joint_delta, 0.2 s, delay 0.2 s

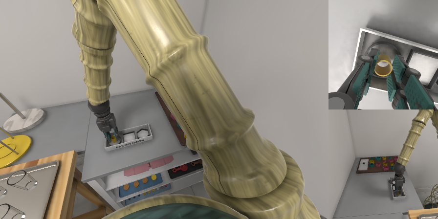R joints 140 -15 20 108 -4 -30 34, 649 50 894, -2 0 -100, -10 -100 1, 26. Torso joints 622. Base. Head -24 41. Camera 127 -34 1479, 69 -31 -66, -41 -91 0

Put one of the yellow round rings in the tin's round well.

R491497497498500508500510 B500500500
